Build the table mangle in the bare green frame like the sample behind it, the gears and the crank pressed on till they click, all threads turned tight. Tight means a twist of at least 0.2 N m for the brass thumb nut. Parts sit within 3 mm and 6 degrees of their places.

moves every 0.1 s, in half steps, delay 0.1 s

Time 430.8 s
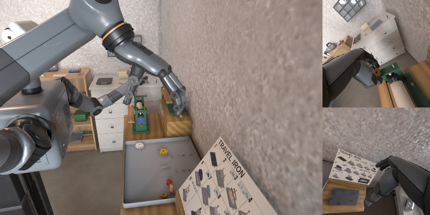C526 R496548347500600500598500479096t517487622i529606623m506607625r482607621e417546295 L452648598501600499536498407027t517475623i525432624m506432624r487460567e402633516

L500498500500478502500t500501500i500504500m500504500
Li500504500
Li500499500m500504500
L500500500500502500500m500504500
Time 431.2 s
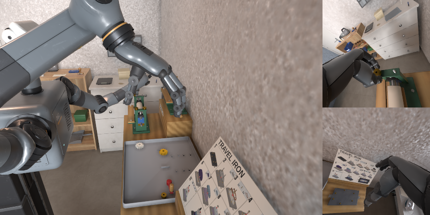C526 R496548347500600500598500479096t517487622i529606623m506607625r482607621e417546295 L453648598500600499557499417021t516474624i525436625m506436624r487460567e409630516

L500500498500520500500m500504500
L500500498500548500500t501493499i500504499m500502499r500500499
L500500498500578500500t501486497i499508499m500505498r500500497e430526501
L500500498498600498500t502482496i499510498m500506497
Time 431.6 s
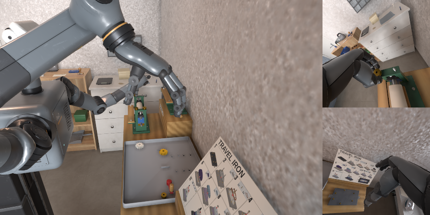C526 R496548347500600500598500479096t517487622i529606623m506607625r482607621e417546295 L452648598499600499542499409020t517473623i525435624m506439625r487460567e404633516

L500500500498612498500t502482494i499510497m500508496r500500497
L500500500500614498500t502480493i499512496m500509495r500500497
L500500500500614498500t502478492i499513495m500510495r500500497
L498500500500614500500t502475491i499514495m500511495r500500497
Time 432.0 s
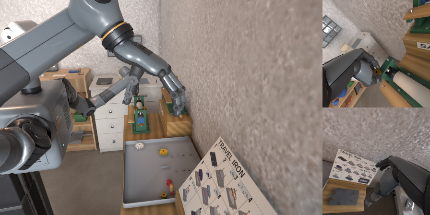C526 R496548347500600500598500479096t517487622i529606623m506607625r482607621e418546294 L452648598499600499465498406016t517470623i525436625m506439624r487460563e388636516

L498500500498614500500t502473489i499515494m500512494r500500497
L498500500498616498500i499515495
L498500500498616498500r500499498
L500500498498614498500t502476491i499514495m500511495r500499498
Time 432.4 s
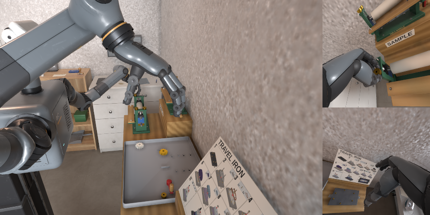C526 R496548347500600500598500479096t517487622i529606623m506607625r482607621e418546294 L452648598499600499406499465015t517470623i525436624m506439623r487460559e382627523

L500500500498600500500t501489497i499506498m500505498r500500499
L500498500500578500500t500501500i500500499m500501500r500501501
L498498498500548500500i500499500m500499500
Lt500501500i500498500m500498500
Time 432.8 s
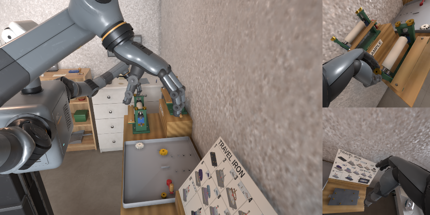C526 R496548347500600500598500479096t517487622i529606623m506607625r482607621e418546294 L452648598499600499407500537017t517471623i525436624m506439624r487460558e395608532

L498500500500486500500t500501500m500497500
L498500500500456500500t500503500i500496500m500496500
L498500498502428500500i500498500
L500500498502404500500r500500501e428596461
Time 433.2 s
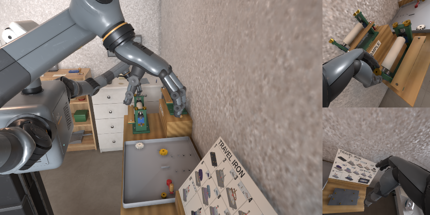C526 R496548347500600500598500479096t517487622i529606623m506607625r482607621e417546294 L452648598499600498405500531023t517473623i525433624m506436624r487460559e393611531

L500500498500390500500i500499500m500497500r500500504
L502498500500386500500r500500504
L502498500500386500500
L504500500502386500500r500500502
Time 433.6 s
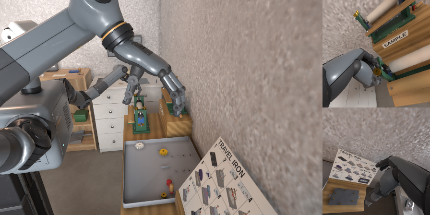C526 R496548347500600500598500479096t517487622i529606623m506607625r482607621e417546295 L452648598499600498410498455027t517475623i526431624m506432624r487460562e380628523

L504502500502386500500m500499500r500500503
L504500500502384500500
L504500500500384502500
L504500500500384502500i500499501m500499501r500500501
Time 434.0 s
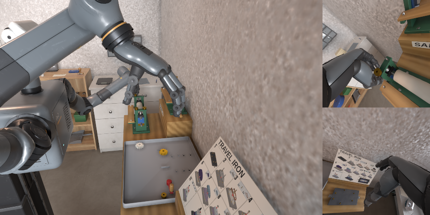C526 R496548347500600500598500479096t517487622i529606623m506607625r482607621e418546294 L452648598501600499474499403028t517475623i526431624m506431624r487460565e386635517

L504500500500396502500t500496501i500503501m500504501
L502500500500416504500t500496500i500504500
L500498500500446504500t500495500i499506500m500505500
L498498500500478502500t500495500i499506500m500506500
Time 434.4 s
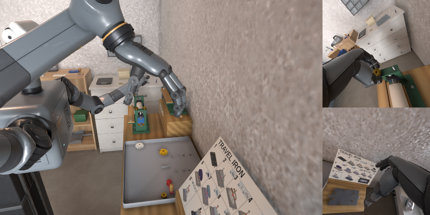C526 R496548347500600500598500479096t517487622i529606623m506607625r482607621e418546294 L453648598501600499547499412024t517473624i525433625m506433625r487460566e404631517

Lt501500500i499506500m500506500
Li500501500m500503500
L500500500t501487496i499507497m500505497r500499499
L502500498500518500500t502474491i499512495m500509495r500500497
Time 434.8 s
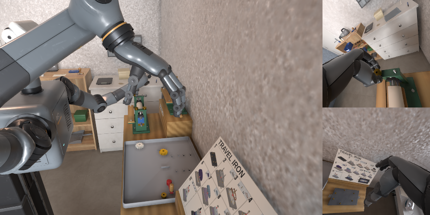C526 R496548347500600500598500479096t517487622i529606623m506607625r482607621e418546294 L452648598500600499556499417020t517474624i525437626m506438625r487460566e407630517

L502500498500544500500t503467487i499516494m500512493
L500500500500572500500m500512494r500500497
L498498500500598498500t504470488r500500497
L498498500500612498500r500500497
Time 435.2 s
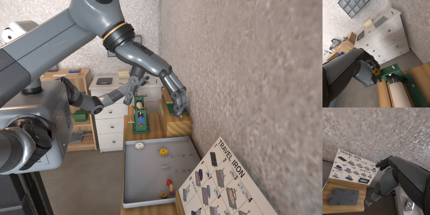C526 R496548347500600500598500479096t517487622i529606623m506607625r482607621e418546294 L452648598499600499529499404016t516470623i525437625m506439624r487460563e399633517

L498498500500614500500i499517494r500500497e422500508
L498498500500616500500
L500500500498616498500r500499497
L500500500498616498500
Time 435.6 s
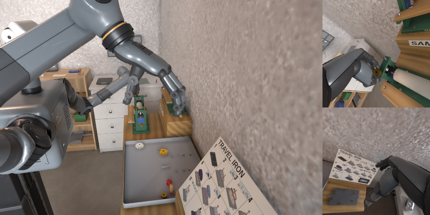C526 R496548347500600500598500479096t517487622i529606623m506607625r482607621e418546294 L452648598499600499448499415016t516470623i525437625m506439624r487460560e383634518

L498500500498616500500
L498500500498616500500r500499499
L498500500498616500500t505472489m500511495
L500500500498602498500t502486496i499508498m500505498
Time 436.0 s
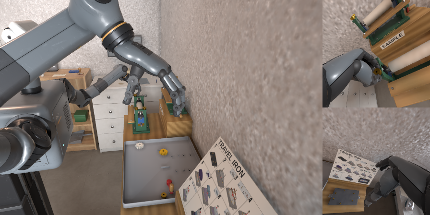C526 R496548347500600500598500479096t517487622i529606623m506607625r482607621e418546294 L452648598499600499401499484016t516470623i525437625m506439624r487459557e382622526

L500500500500580498500t500501500i500499500m500500501r500501500
L498498498500550500500m500499500
L498498498500522500500t500501500i500498500m500498500
L498500500500488500500t500501500i500498500m500498499
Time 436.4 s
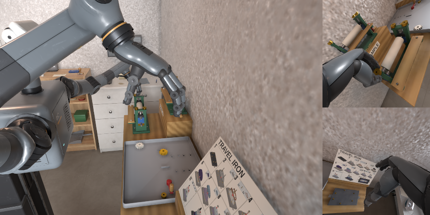C526 R496548347500600500598500479096t517487622i529606623m506607625r482607621e418546294 L453648598500600498409501542019t516472623i525435625m506438625r487459557e397605532

L498500500502458502500t500502500i500497500m500497500
L498500500500430502500t500504500i500496500m500494500r500500504e427580477
L500500500500408500500t501503500r500501506
L500500500502394500500r500500507
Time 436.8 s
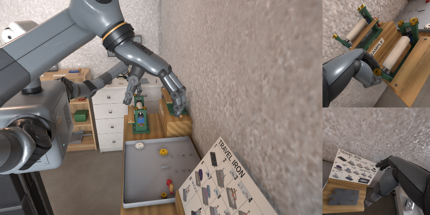C526 R496548347500600500598500479096t517487622i529606623m506607625r482607621e417546295 L452648598499600499401499517025t516474623i525432625m506434624r487459558e388614530

L500500498502386500500r500500505e456570456
L502500498500384498500r500500504
L504500500500384498500
L504502500500384500500
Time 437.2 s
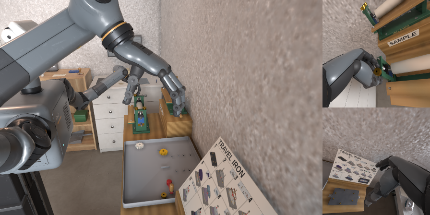C526 R496548347500600500598500479096t517487622i529606623m506607625r482607621e418546294 L452647598500600498420499439029t517476623i526431625m506431624r487460565e378629521

L504502500502386502500
L504500502502386502500
L504500502500384502500
L502500500500394502500t500496500i499506499m500504500
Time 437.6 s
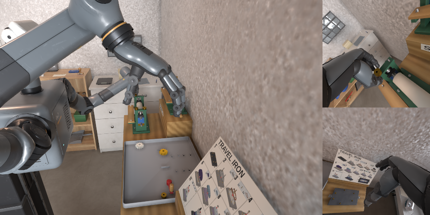C526 R496548347500600500598500479096t517487622i529606623m506607625r482607621e418546294 L452648598501600499493499400029t517476623i526431625m506431624r487460567e388634518

L502498500500414504500
L500500500500442504500t500496501i499506500m500504501
L500500500500474502500t500501500i500504500m500504500
Li500504500m500505500
